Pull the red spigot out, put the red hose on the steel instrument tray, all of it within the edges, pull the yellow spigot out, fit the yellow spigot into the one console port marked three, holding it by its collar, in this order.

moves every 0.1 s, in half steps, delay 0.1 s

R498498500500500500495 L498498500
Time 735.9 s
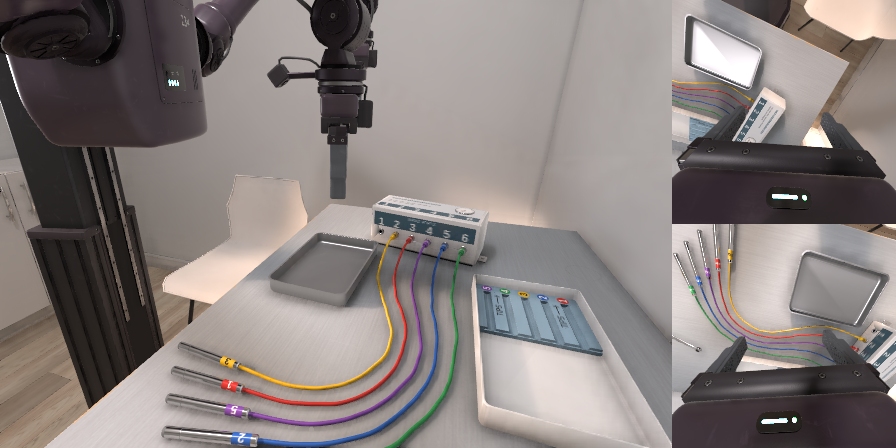C521 R502535374500600500504500600110e467450311 L513509469500600500504500600110e451427512

R503502506502496498500
R512508519506488499483e506488515
R524518537508474497500e515488528
R540528557513460493472e528504535
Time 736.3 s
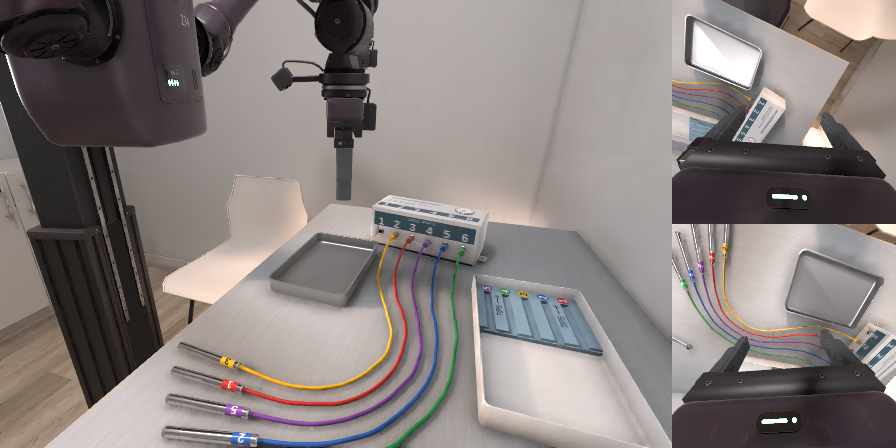C521 R504536377500600503497497600096e468449312 L513509469500600500504500600110e452427512

R553538570515450492500
R561544573513444489479
R564548575510444485500
R564546579510446483480e539522567
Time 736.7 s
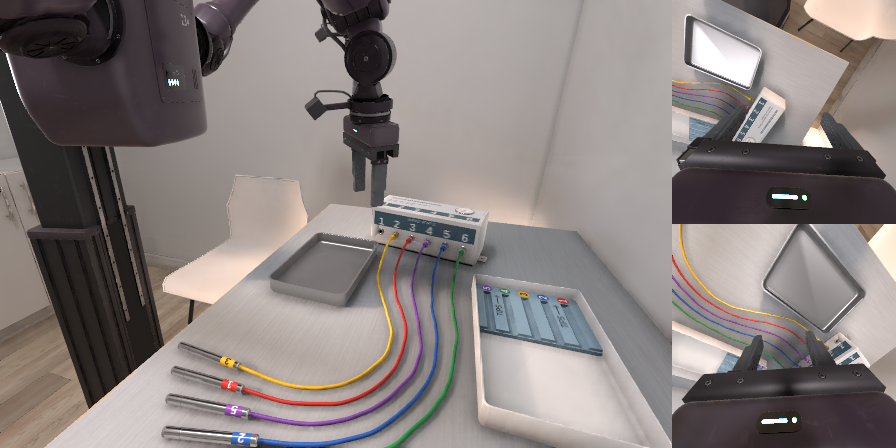C521 R516545392504599513459489591058e475452321 L513509469500600500504500600110e452427512

R562544579510448481500
R562544579508452479485
R558548579508458479500
R556552576508462481500
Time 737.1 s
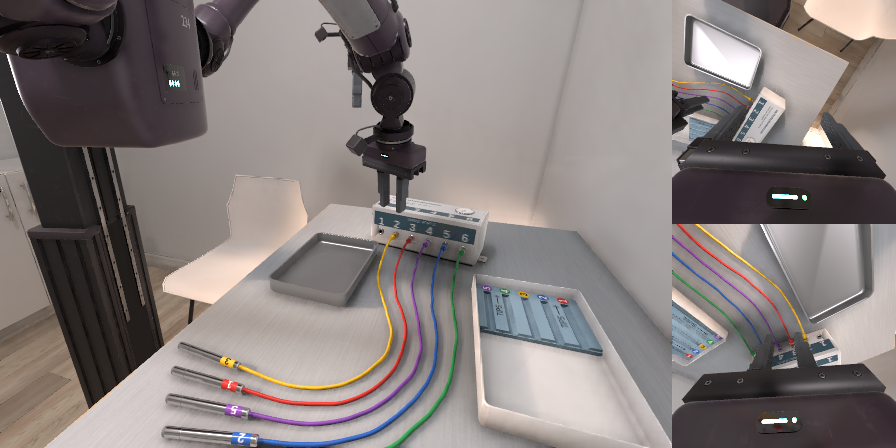C521 R531556410510597522427492568029e483457336 L513509469500600500504500600110e451427512

R549560568506470483500e521542569
R538566558505480487500
R523560545503488490500
R513544528503494494500
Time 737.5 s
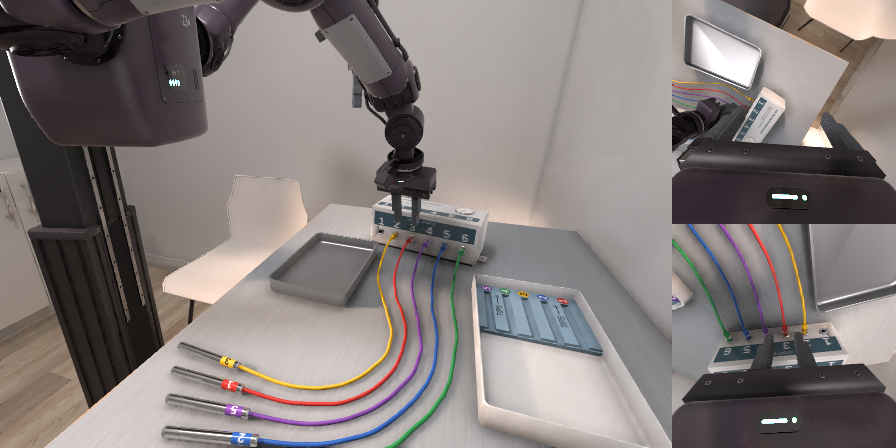C521 R541569425515595528414498552029e488467351 L513509469500600500504500600110e451427512

R507522513502498496500
R500508502
hold
hold
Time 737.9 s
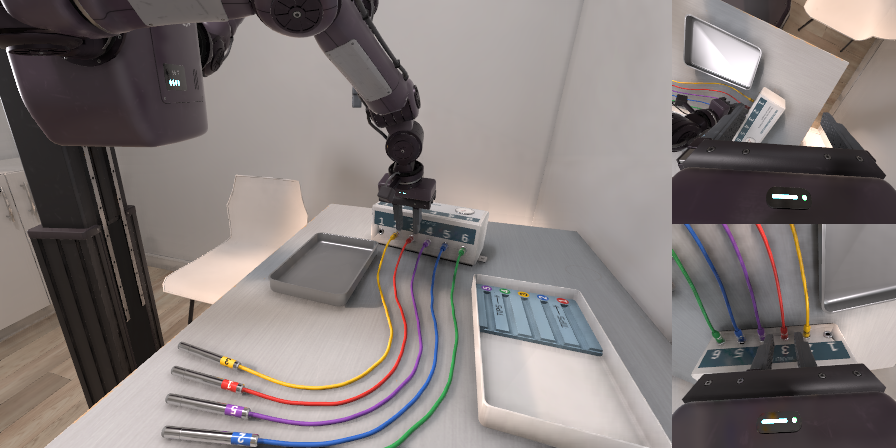C521 R542574428517594529413500550029e488472355 L513509469500600500504500600110e451427512

hold
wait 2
R496496496
hold
hold
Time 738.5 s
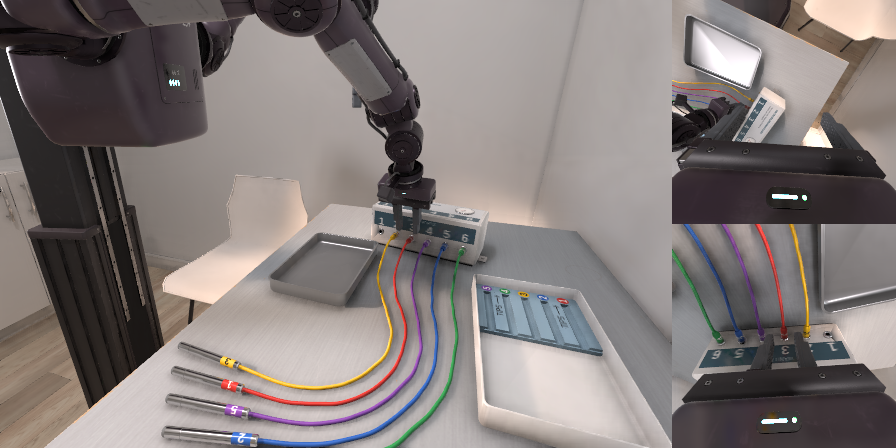C521 R542574427517594529413500550029e488472355 L513509469500600500504500600110e451427512

hold
R500512504
R503526510500502500500
R505536513
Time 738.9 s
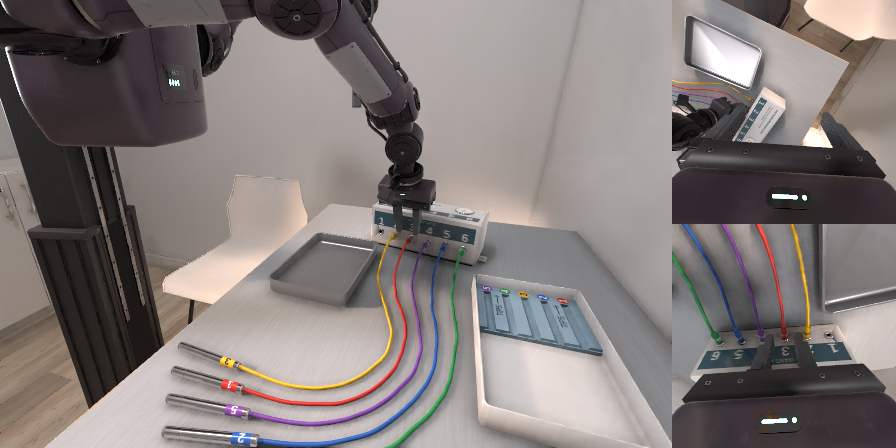C521 R542576428517594529413500550029e488473355 L513509469500600500504500600110e451427512

R507540511
R505534509
R501520506
R500508500
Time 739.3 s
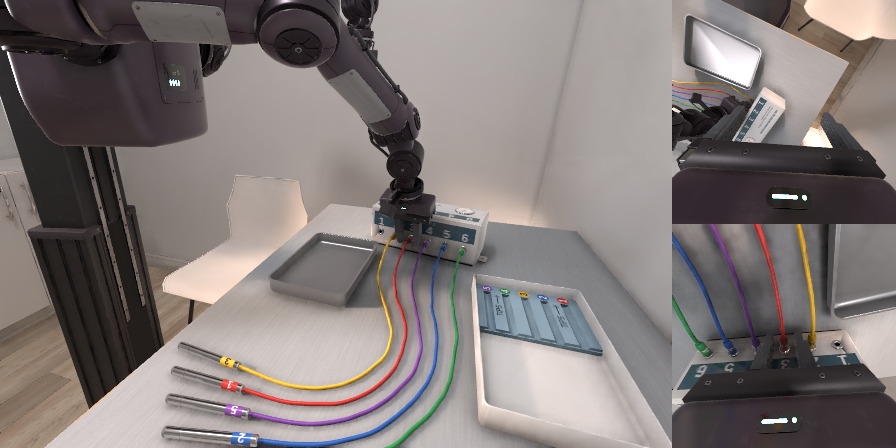C521 R544584431517594529414500551029e488480361 L513509469500600500504500600110e451427512

hold
hold
R496496500500500498471
hold
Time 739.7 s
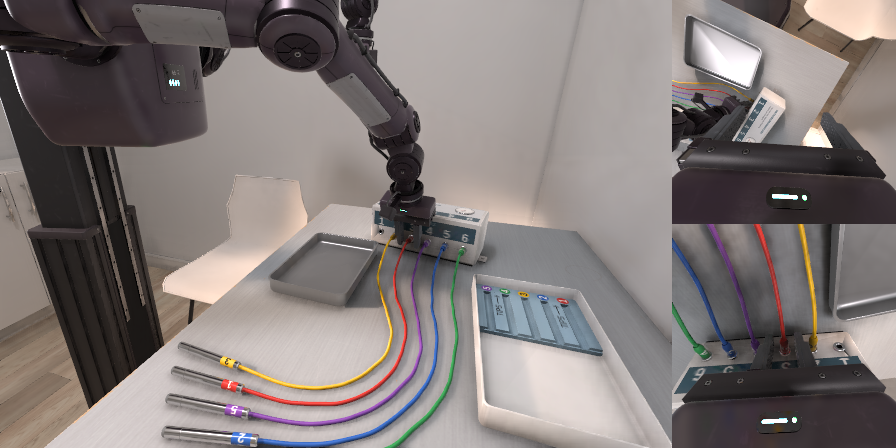C521 R544585431517594529414500551029e488481362 L513509469500600500504500600110e451427512

R498498498
hold
hold
hold
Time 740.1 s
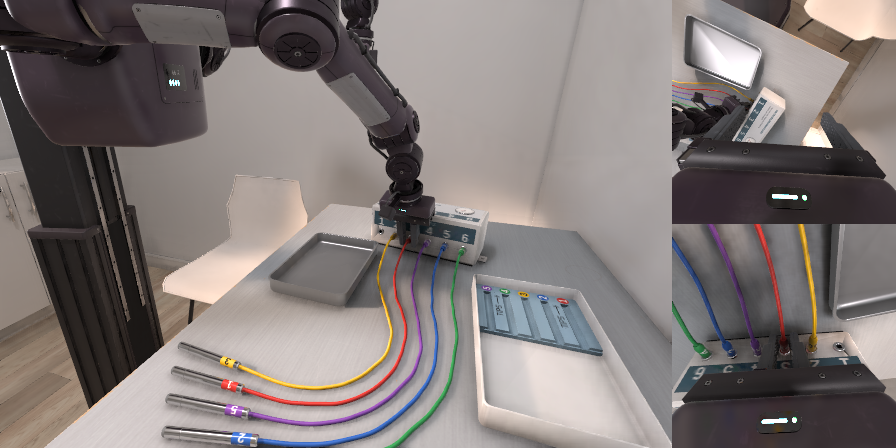C521 R544585431518594529414500551012e488481361 L513509469500600500504500600110e451427512

hold
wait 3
R490498485
R479496472
R468486458500500502500e504476460
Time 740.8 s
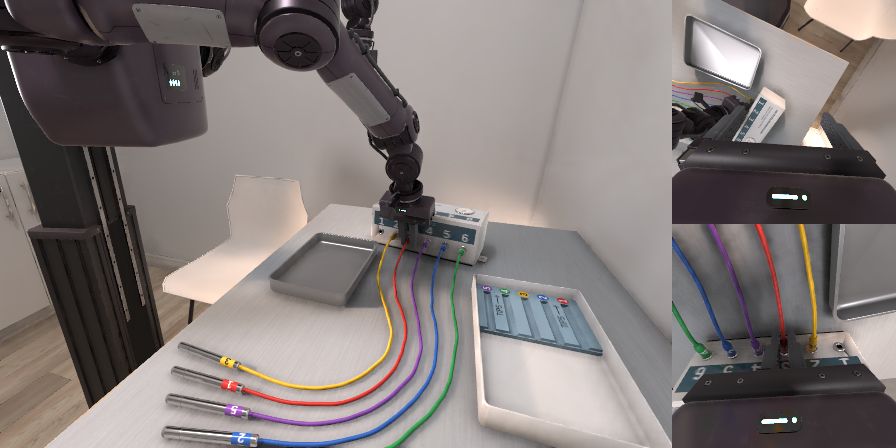C521 R544585431518594529414501551010e488480360 L513509470500600500504500600110e451427512

R463470456500500504500
R456444457500502504500
R450426460498502504500
R448414464498504502500e484436444
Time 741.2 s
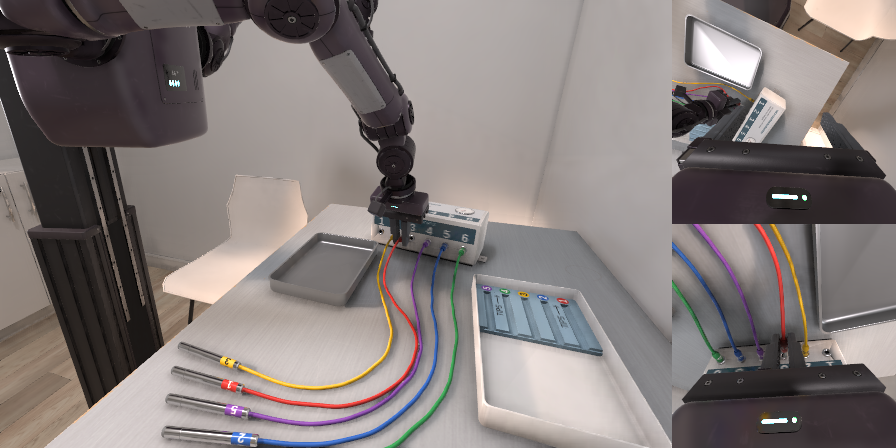C521 R537578422517594529414499552010e488473349 L513509469500600500504500600110e451427512

R443412468498508502500e479434449 L498500500
R437414473498510500500
R428422480496508500500
R410446492496506504500
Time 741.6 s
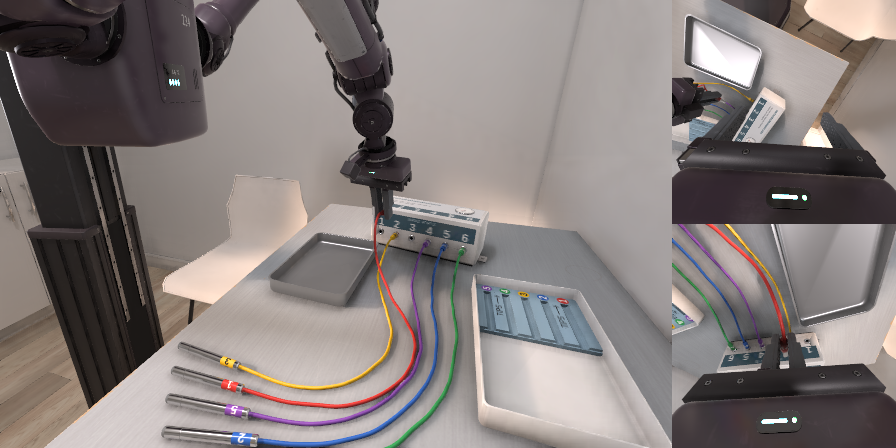C521 R524559415518595527417500556010e483458336 L513509469500600500504500600110e451427513

R395470505497504506500e487474489
R390486512499500506500e492480501
R389492518499498508500
R391496521499496508500
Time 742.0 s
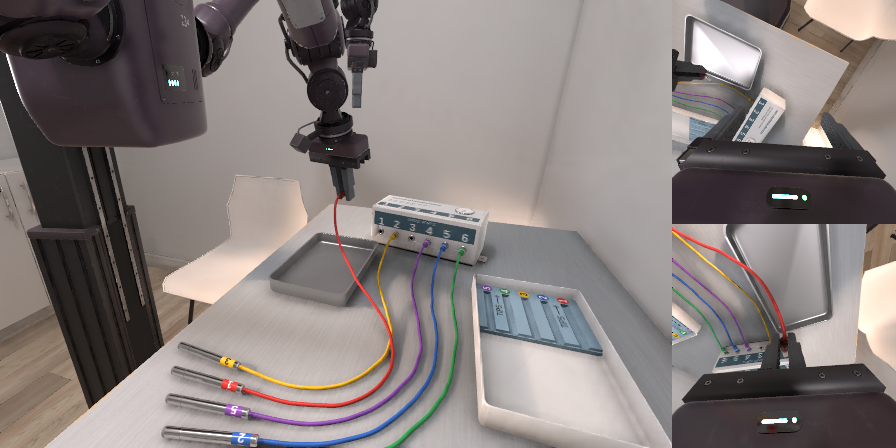C521 R503551415516596525419499558010e480452332 L513509469500600500504500600110e452427512

R403498520499494506500
R428502518500496504500
R452506515500496504500e508500523
R475504509
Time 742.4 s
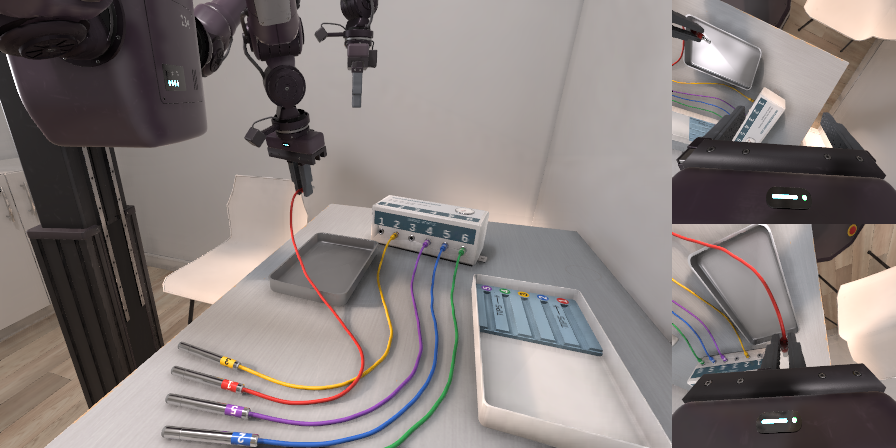C521 R483551420511596524417496556010e481452336 L513509469500600500504500600110e452427512

hold
hold
hold
R502510502500502500500
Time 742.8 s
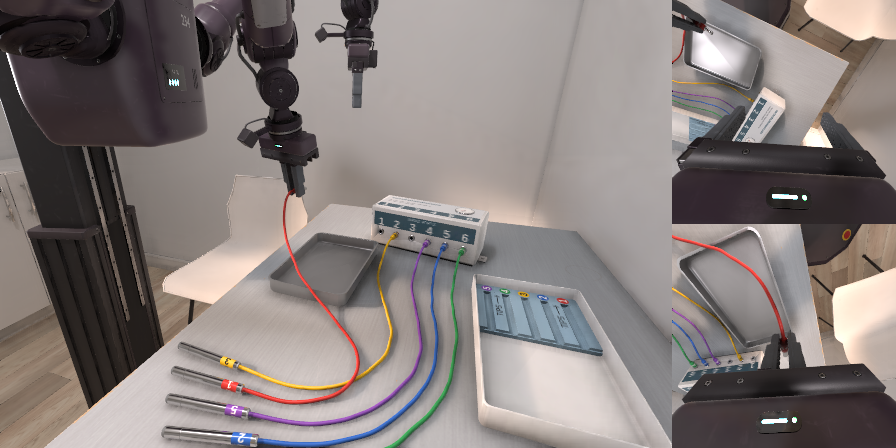C521 R480552421510596524417495555010e482452338 L513509469500600500504500600110e452427512

R507524511498504498500
R514542518496508496500
R522558524494510497500
R525572531494512499500e520544560
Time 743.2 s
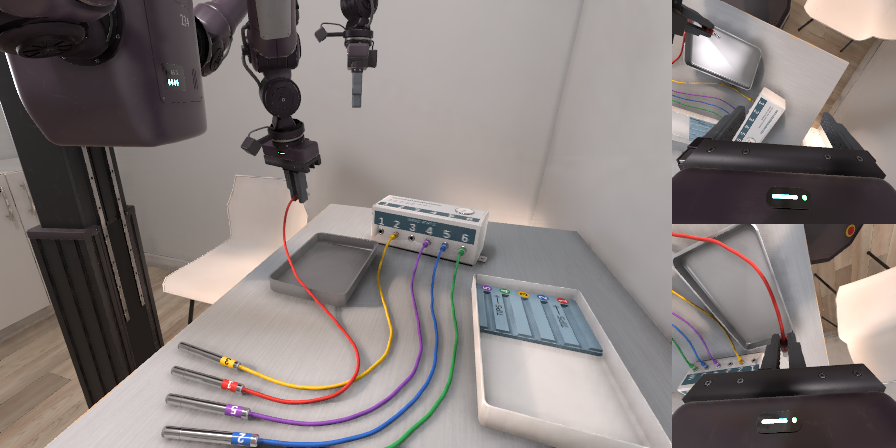C521 R482557423512597523418496558010e484455343 L513509469500600500504500600110e452427512

R529578533496512500500e516548560
R531578531498508498500e513554552
R533576526498506498500e509558547
R532572518e504550535
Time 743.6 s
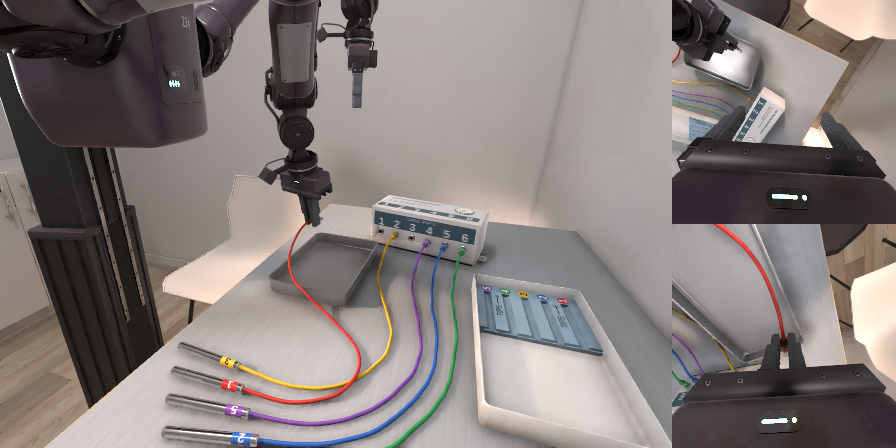C521 R489574431513597518423499564010e488466356 L513509469500600500504500600110e451427512

R529562511498500500500e501544526
R518546504e500534518
R506532501500500500517e500522514
R498516498500500500500
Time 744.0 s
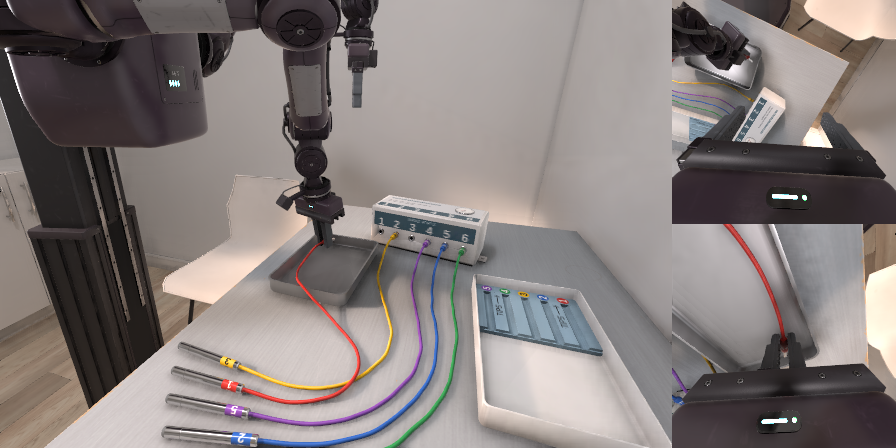C521 R495588434514598516424500565010e488475363 L513509469500600500504500600110e451427512

hold
hold
hold
R500498500
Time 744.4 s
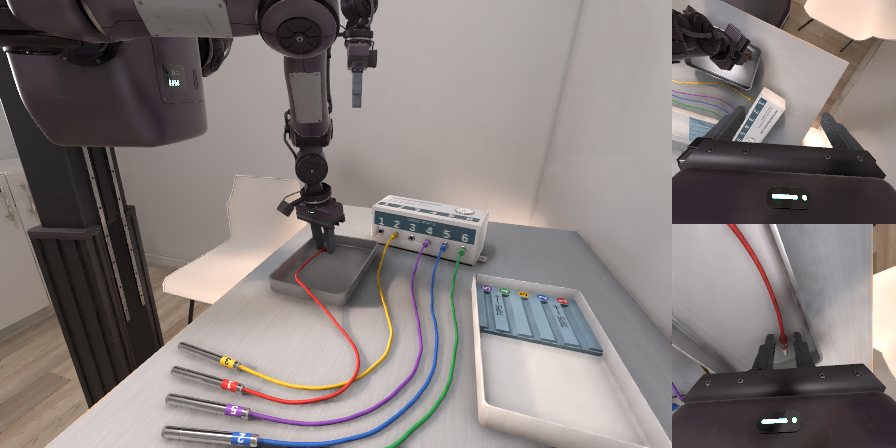C521 R495590434514598516424500565027e488477364 L513509469500600500504500600110e452427512

hold
hold
hold
R496482496502502500500
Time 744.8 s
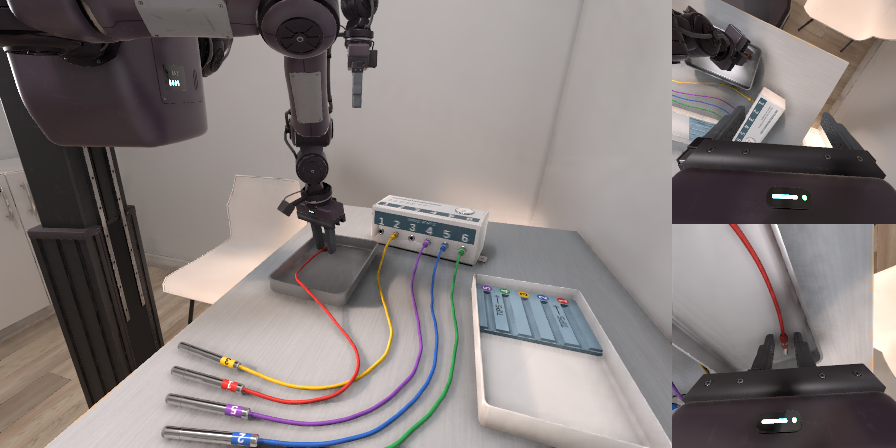C521 R495590434514598516424500565027e488477364 L513509469500600500504500600110e452427512

R495462489504504500500
R491442473506508503500
R485430454506512505500e497452433
R478440427503518508500e492458423
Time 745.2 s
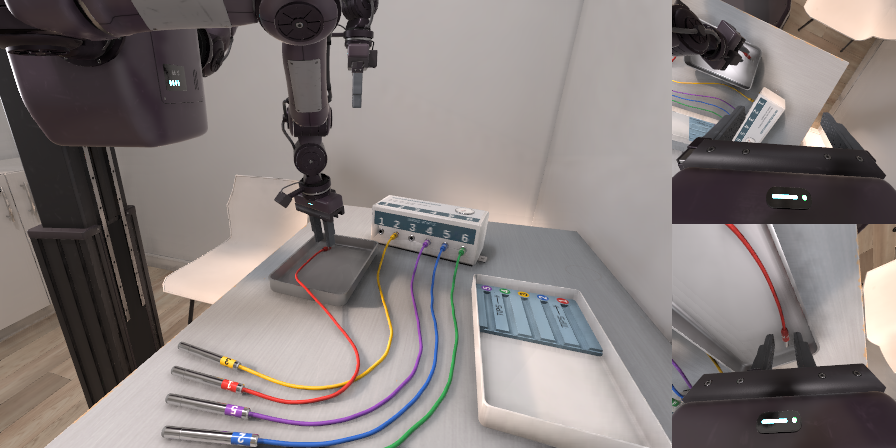C521 R494583432513597518426497567027e488472358 L513509469500600500504500600110e452427512

R470460406501524512500e486472408
R465480396499528514500e482488410
R463494391496530516500e476494409
R463500393497534514500e468512400
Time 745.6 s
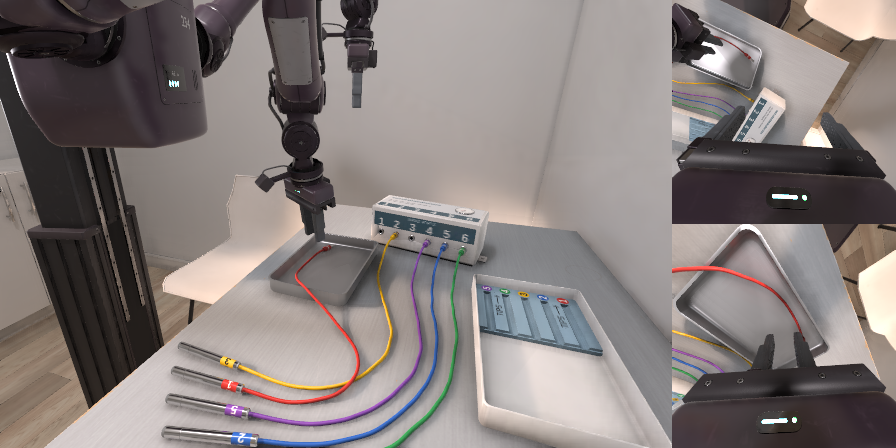C521 R489573413509598517439492579027e485465338 L513509469500600500504500600110e452427512

R461502393497536514500e457526391
R463502393497536512500e445532392
R465504394497536510500e433530394
R465502396497536508500e425522408
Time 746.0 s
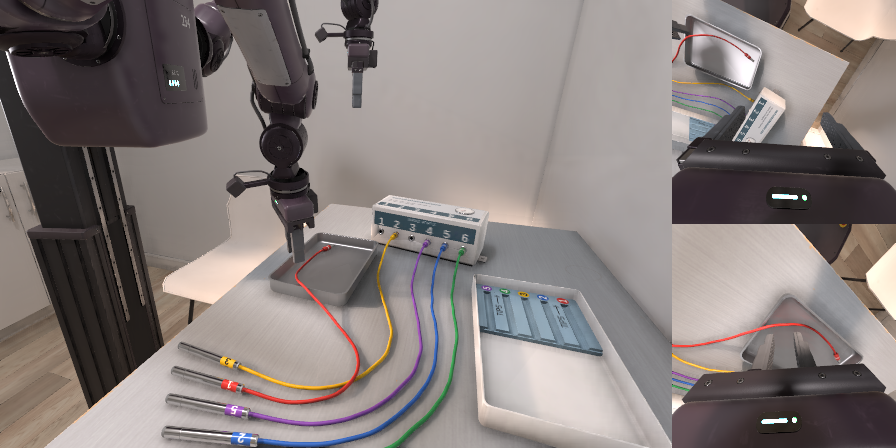C521 R481574389503599513464489592027e476469315 L513509469500600500504500600110e451427512

R467502398495536508500e417520413
R468502400493536505500e412522424
R470506400494536503500
R468512400492538503500e394526440
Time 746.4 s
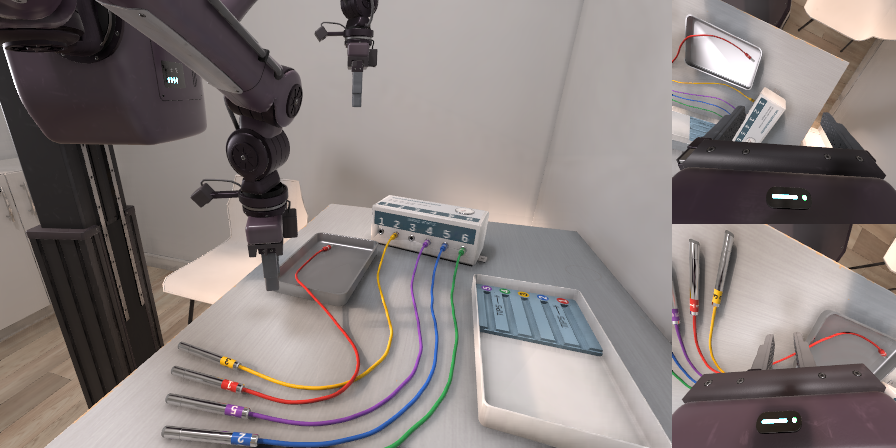C521 R474574366501599510491490599027e457474295 L513509469500600500504500600110e452427512

R466516400492536501500e392520452
R462524403490532501500
R465528414488530501500
R477526437490522501500
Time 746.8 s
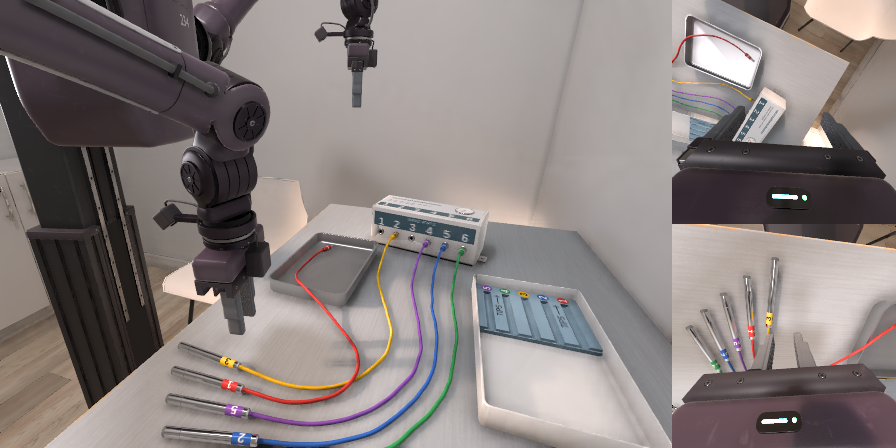C521 R467578344502600504518496598027e433478283 L513509469500600500504500600110e452427512

R488522461494512501500
R494512481
R496502496
hold
